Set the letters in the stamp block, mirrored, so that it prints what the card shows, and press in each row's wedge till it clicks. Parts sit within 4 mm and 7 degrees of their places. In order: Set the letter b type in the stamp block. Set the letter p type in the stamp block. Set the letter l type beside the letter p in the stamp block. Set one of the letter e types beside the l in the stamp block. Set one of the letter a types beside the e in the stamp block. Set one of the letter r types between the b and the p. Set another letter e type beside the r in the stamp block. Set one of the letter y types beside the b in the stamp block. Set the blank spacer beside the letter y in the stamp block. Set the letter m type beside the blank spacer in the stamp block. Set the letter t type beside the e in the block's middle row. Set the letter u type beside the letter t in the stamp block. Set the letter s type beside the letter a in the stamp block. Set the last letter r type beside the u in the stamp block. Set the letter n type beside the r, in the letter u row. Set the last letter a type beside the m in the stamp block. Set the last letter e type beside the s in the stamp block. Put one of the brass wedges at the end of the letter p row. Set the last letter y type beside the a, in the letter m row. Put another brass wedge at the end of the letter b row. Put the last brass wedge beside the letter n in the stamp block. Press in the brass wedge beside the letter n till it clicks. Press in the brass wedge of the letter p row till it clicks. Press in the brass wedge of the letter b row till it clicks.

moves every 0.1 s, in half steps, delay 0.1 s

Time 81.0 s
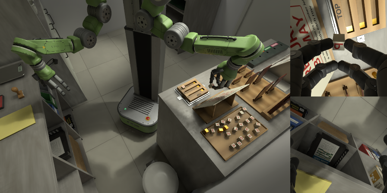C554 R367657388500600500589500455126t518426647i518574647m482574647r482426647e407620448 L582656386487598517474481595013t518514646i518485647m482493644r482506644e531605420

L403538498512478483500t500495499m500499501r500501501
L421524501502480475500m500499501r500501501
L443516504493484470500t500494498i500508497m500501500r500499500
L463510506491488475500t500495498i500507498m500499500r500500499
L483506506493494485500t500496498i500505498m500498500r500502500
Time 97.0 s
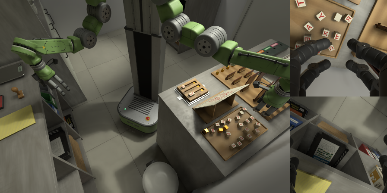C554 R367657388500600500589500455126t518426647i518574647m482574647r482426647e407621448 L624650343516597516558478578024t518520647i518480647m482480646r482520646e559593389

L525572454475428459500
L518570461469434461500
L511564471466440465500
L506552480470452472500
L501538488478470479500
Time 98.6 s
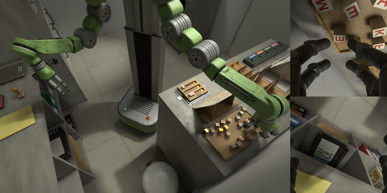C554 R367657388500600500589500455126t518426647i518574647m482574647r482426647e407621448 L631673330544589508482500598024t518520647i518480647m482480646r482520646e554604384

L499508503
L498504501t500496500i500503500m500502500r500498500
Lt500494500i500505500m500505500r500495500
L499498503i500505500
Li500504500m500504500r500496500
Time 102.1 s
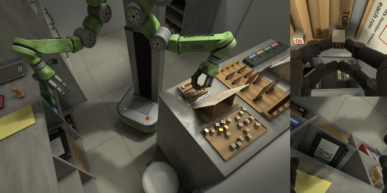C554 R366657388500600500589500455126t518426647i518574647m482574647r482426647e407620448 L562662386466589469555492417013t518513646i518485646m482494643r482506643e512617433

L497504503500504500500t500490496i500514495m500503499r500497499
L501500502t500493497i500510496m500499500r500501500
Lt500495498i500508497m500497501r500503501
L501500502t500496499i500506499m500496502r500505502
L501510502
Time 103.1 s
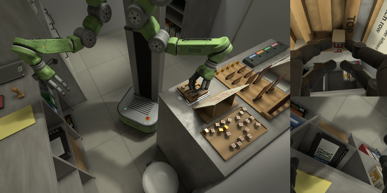C554 R367657388500600500589500455126t518426647i518574647m482574647r482426647e407620448 L560668387464588470550491414014t518514647i518484647m482489645r482511645e511620433

L499504503503500503500t500492497i500512496m500505498r500495498
L501506497510500507500
L501510493512500508500i500511496
L499512494511500506500t500493498i500509497m500501500r500499500
L498508496t500494498i500508497m500499501r500502501
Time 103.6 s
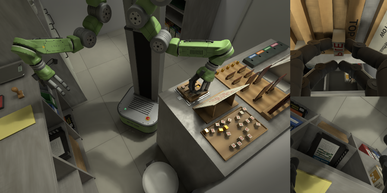C554 R366657388500600500589500455126t518426647i518574647m482574647r482426647e407620448 L560671386461589475550498414013t518514647i518485647m482492644r482507643e514620432

Lt500495498i500507498m500497501r500503501
L498498501500500500500t500496498i500505498m500497501r500504501
Lm500496501r500504501
Lt500497499i500504499r500503501
Lm500499500r500500501
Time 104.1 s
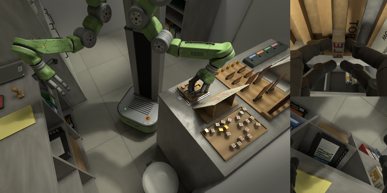C554 R367657388500600500589500455126t518426647i518574647m482574647r482426647e407620448 L560672386460589478550501414014t518514647i518484647m482489645r482511645e515620432

Lt500499500i500502500m500501500r500499500
Lt500501500i500499500
Lt500501500m500500499r500501499
Lt500502500i500498500m500498500
Lt500503500i500498500m500497500r500503500
Li500497499m500497500
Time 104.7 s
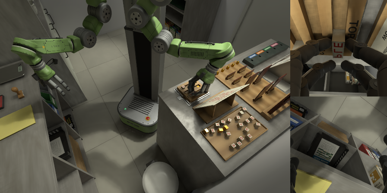C554 R367657388500600500589500455126t518426647i518574647m482574647r482426647e407620448 L560672386460589478550501414018t518516647i518482647m482488645r482512644e515620432

Li500499500m500496501r500504501
Lm500496502r500504502
Lm500496502r500504502
L501498502t500501500m500496501r500504501
L501486502
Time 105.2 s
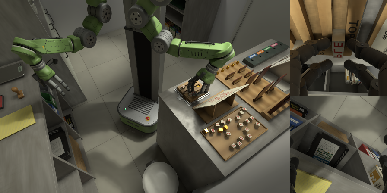C554 R367657388500600500589500455126t518426647i518574647m482574647r482426647e407620448 L560672386460589478550501414022t518519647i518480647m482483646r482517646e515620432

L503470503i500500499
L515452500499496503500
L532438492496490506500r500501500
L561438484494480507500i500499500
L586442476494472507500
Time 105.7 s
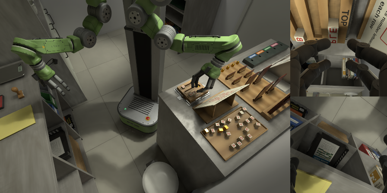C554 R366657388500600500589500455126t518426647i518574647m482574647r482426647e407620448 L565660384459587474555501417023t518519647i518481646m482480647r482520647e519613430

L596438470498466505500
L592432465501464502500
Re500498500 L580424459504464498500e560474477
L569420453507464497500e552474474
L557436446512466492500e543480469
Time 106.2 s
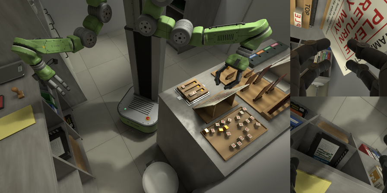C554 R367657388500600500589500455126t518426647i518574647m482574647r482426647e407620448 L589642374467587463578504438023t518519647i518480646m482480647r482520647e537603424

L548460437515470489500
L543494421515474489500
L547520409516474491500
L545550410515474493500
L539572416511476495500
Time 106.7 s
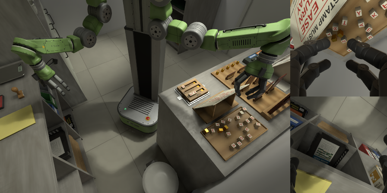C554 R367657388500600500589500455126t518426647i518574647m482574647r482426647e407620448 L603638353482593469592505462023t518519647i518480646m482480647r482520647e550601412

L531590427506476495500
L523596439502474495500
Re500498500 L515598456497472493500e492538488
Re498506496 L508594470491472491500e487522501
L502574486490476492500
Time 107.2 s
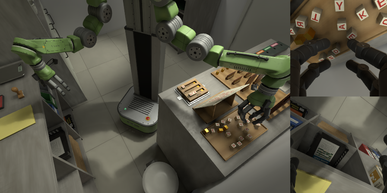C554 R367657388500600500589500455126t518426647i518574647m482574647r482426647e407620448 L611663335492595470599504485024t518519647i518480646m482480647r482520647e555608401

L498546496490484493500
L496524502494492496500
hold
hold
hold
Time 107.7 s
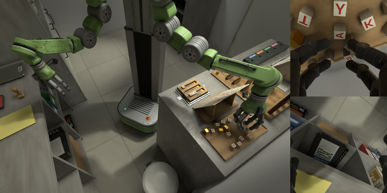C554 R367657388500600500589500455126t518426647i518574647m482574647r482426647e407621448 L611672333498593465600500495024t518519647i518480646m482480647r482520647e551612403

hold
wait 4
L500506504
L501516506500498500500
L501518506
L500514504
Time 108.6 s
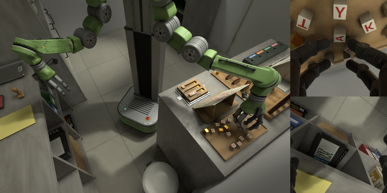C554 R367657388500600500589500455126t518426647i518574647m482574647r482426647e407621448 L611674334498594465600500496024t518519647i518480646m482480647r482520647e551613404

L499508503
L501504502t500496499i500502500m500503500r500497500
Lt500495499i500504500m500505500r500495500
L499498503t500495500i500504500
Li500504500m500504500r500496500
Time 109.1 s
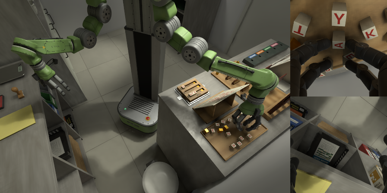C554 R367657388500600500589500455126t518426647i518574647m482574647r482426647e407621448 L611676334499594465600500496019t518516646i518481646m482482647r482518647e551614404

Lt500496499i500506498m500506498r500494498
Lt500490495i500515494m500514494r500486494
L498496501t500486493i500520491m500518491r500482491
L498484501t500489495i500517493m500512495r500488495
L499466503t500489496i500518493
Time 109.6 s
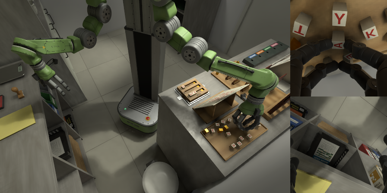C554 R367657388500600500589500455126t518426647i518574647m482574647r482426647e407621448 L611676334499594465600500496013t518513646i518484646m482494643r482506643e551614404

L499438503503500501500t500488495m500509496r500491496
L497414503508496503500m500509496r500491496
L490398516512486503500t500489496i500516494m500507497r500493497
L479392531514474502500t500490496i500514495m500505498r500495498
L467394548516460502500t500491497i500513496m500504499r500496499
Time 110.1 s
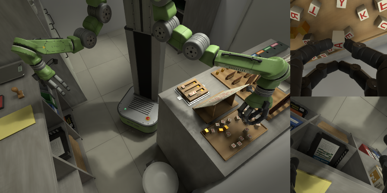C554 R367657388500600500589500455126t518426647i518574647m482574647r482426647e407621448 L610658335499595469600501501013t518513646i518485646m482494643r482506643e551607403

L460404562518450501500t500493497i500511496m500503499r500498499
L455416575518440501500t500494498i500510497m500501500r500499500
L450432584519432498500t500495498i500507497m500499500r500501500
L450460584521426497500t500496499i500505498m500497501r500502501
L454488578523424496500t500497499i500504499m500497501r500503501
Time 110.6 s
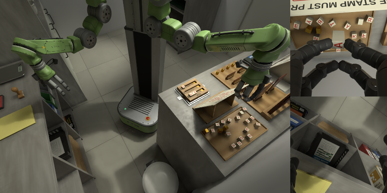C554 R367657388500600500589500455126t518426647i518574647m482574647r482426647e407621448 L600634353512598486587496548014t518514646i518484646m482493644r482507644e539598410

L455516575525422491500m500497501r500503501
L452538574523420487500
L449556571519418483500
L447564568515418480500i500506498
L445574567507418477500m500501500r500499500
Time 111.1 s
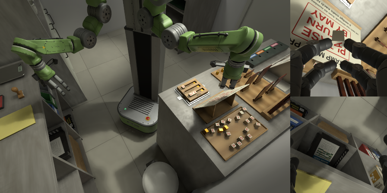C554 R367657388500600500589500455126t518426647i518574647m482574647r482426647e407621448 L587640373521596517532477592015t518514647i518483647m482490645r482510645e526604418

L443580563497422475500t500495499i500507498m500502500r500498500
L447578557487430477500t500495498
L454572549482440480500
L467554535484458483500t500496498i500505498m500499500r500501500
L481532522491476489500t500497499i500505499
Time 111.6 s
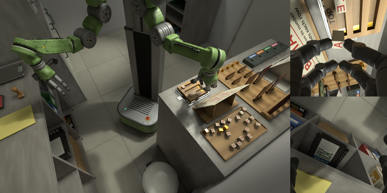C554 R367657388500600500589500455126t518426647i518574647m482574647r482426647e407621448 L573660389525593528461483591014t518514647i518484647m482491645r482509645e513610434

L492514510496488495500t500498499i500504499m500498501r500503501
Lm500498501
Li500503499m500498501
hold
Li500504498
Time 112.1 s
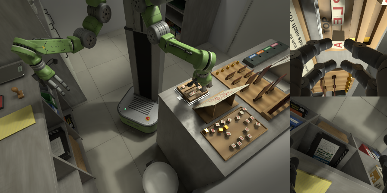C554 R367657388500600500589500455126t518426647i518574647m482574647r482426647e407621448 L570664392526593527450490586015t518514647i518483647m482489646r482511646e510611438

Lt500497499i500505498m500501499r500499499
L501500502t500496499i500506498m500502499r500498499
Lt500495499i500508498m500503499r500497499
L503500501t500494498i500510497m500505498r500495498
Li500509497m500503499r500497499
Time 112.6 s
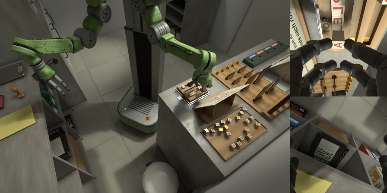C554 R367657388500600500589500455126t518426647i518574647m482574647r482426647e407621448 L570664392526593527450489586014t518514647i518484647m482490645r482510645e510611438

L501500502t500495498i500506498m500500499r500500501
Lt500496498i500505498m500498501r500502501
L498506501t500497499i500504499m500497501r500503501
L498514501498500501500t500498499i500504499m500497502r500503501
L499518503i500503499m500497501r500503501e498514501
